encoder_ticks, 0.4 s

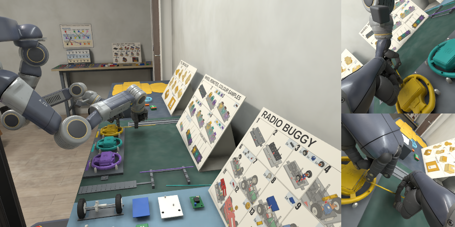R joints -5 49 -46 60 61 -66 -44, 501 139 28, -1 8 -100, 11 99 8, 0, tips 18 39 106, 20 51 108, 7 45 64, -10 43 57, -22 41 52. L joints 28 -20 -31 126 0 -56 -19, 413 136 53, 29 1 -96, -93 24 -28, 0, tips 21 -44 80, 17 -48 125, 6 -43 75, -10 -40 66, -22 -39 60. Torso joints 562. Base. Camera 492 -911 473, 15 93 -34, 99 -17 -2
1988,2600,1530,2729,2741,1297,1545,0,18,39,106,20,51,108,7,45,64,-10,43,57,-22,41,52,2365,1821,1693,3485,2053,1409,1833,0,21,-44,80,17,-48,125,6,-43,75,-10,-40,66,-22,-39,60,562,0,0,2048

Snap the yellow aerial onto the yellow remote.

1989,2602,1530,2735,2740,1292,1551,0,20,49,101,21,41,101,7,45,65,-10,43,57,-21,41,52,2366,1842,1681,3506,2045,1370,1851,0,21,-44,80,17,-49,125,6,-43,75,-10,-40,66,-22,-39,60,562,0,0,2048
